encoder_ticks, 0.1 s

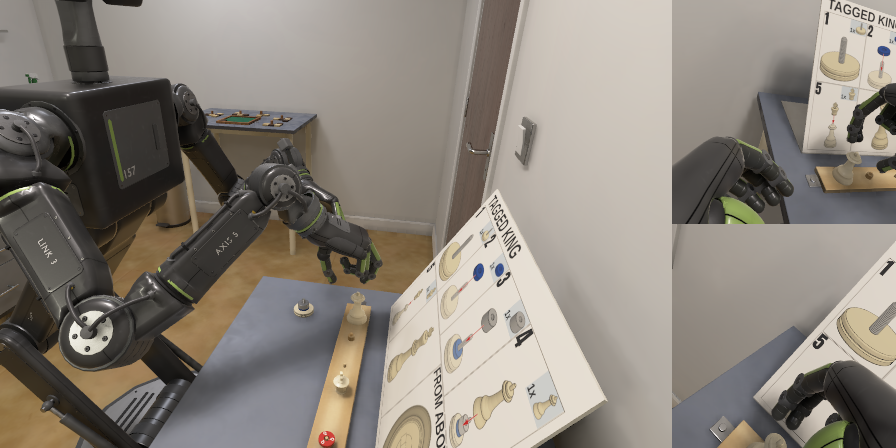R joints 46 24 -36 106 36 -86 30, 539 -91 98, 4 13 -99, 95 29 8, 39, tips 15 20 124, 24 74 125, 6 74 125, -10 41 66, -21 39 59. L joints 14 25 -18 127 40 -67 61, 448 59 96, 7 -78 -62, -100 -9 0, 42, tips 15 -19 124, 21 -75 125, 4 -75 125, -12 -76 122, -28 -78 109. Torso joints 411. Base. Camera 627 -681 481, -17 89 -43, 98 20 2
2566,2324,1643,3254,2455,1070,2390,39,15,20,124,24,74,125,6,74,125,-10,41,66,-21,39,59,2202,2331,1845,3491,2501,1286,2739,42,15,-19,124,21,-75,125,4,-75,125,-12,-76,122,-28,-78,109,411,0,0,2048

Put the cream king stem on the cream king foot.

2599,2326,1625,3192,2518,1096,2272,39,15,20,124,23,74,125,7,74,125,-10,40,66,-21,40,59,2202,2332,1845,3491,2502,1286,2739,42,15,-18,124,21,-76,125,4,-75,125,-12,-77,122,-28,-77,109,411,0,0,2048
